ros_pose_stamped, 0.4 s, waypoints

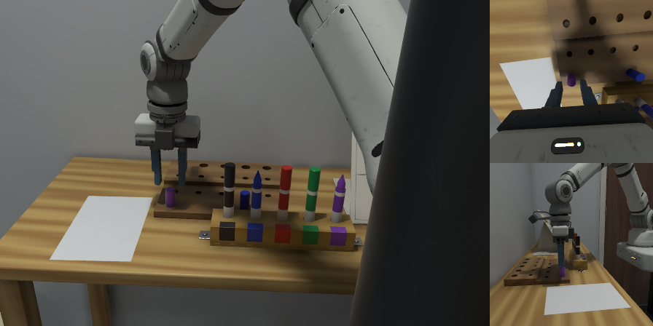R 571 313 73, -1 0 -100, -6 -100 0, 34. Base. Camera -177 219 463, 90 -6 -43, -4 -100 4
pose: {position: {x: 0.5715, y: 0.3128, z: 0.0727}, orientation: {x: 1.000, y: -0.030, z: -0.004, w: 0.000}}
gripper: {position: 0.0342}
base: {forward: 0.0000, left: 0.0000, turn_left: 0.000}

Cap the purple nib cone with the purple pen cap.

pose: {position: {x: 0.5706, y: 0.3125, z: 0.0363}, orientation: {x: 1.000, y: -0.030, z: -0.005, w: 0.001}}
